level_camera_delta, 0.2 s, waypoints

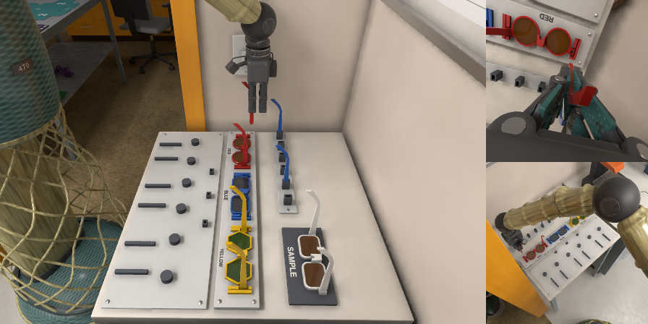R 40 473 824, 1 100 0, 1 0 100, 4. Base. Camera 592, 0 64 77, 100 0 0

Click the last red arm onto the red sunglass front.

R493512500499500500496 B500500500
